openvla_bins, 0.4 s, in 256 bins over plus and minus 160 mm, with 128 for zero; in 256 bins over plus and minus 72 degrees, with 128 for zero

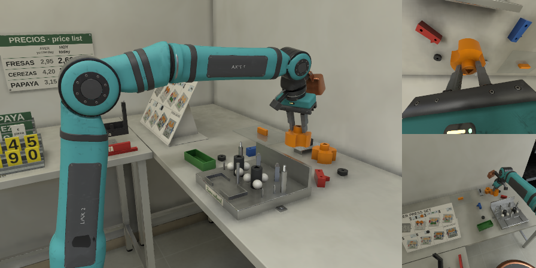R 317 -22 974, 26 80 54, -73 -20 65, 31. Camera 446, -3 -95 -32

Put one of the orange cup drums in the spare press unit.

95 120 109 129 162 140 1
